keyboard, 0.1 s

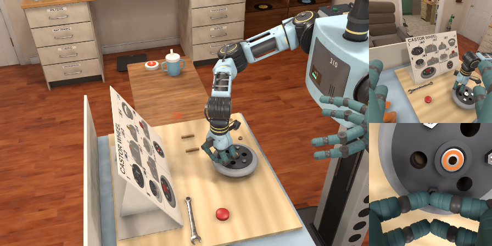R 78 882 914, 0 100 0, 65 0 -76, 0, tips 19 -8 109, 19 6 107, -19 6 108, -19 -7 108. L 267 496 606, -88 28 38, 37 -11 92, 112, tips 19 66 131, 19 -66 131, -19 -66 131, -19 66 131. Base. Camera 942, -3 62 79, 100 4 0

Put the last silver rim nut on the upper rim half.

R> w4 e9 thumb 0 2 -2 index 0 -2 -2 middle 0 -2 -2 ring 0 3 -2
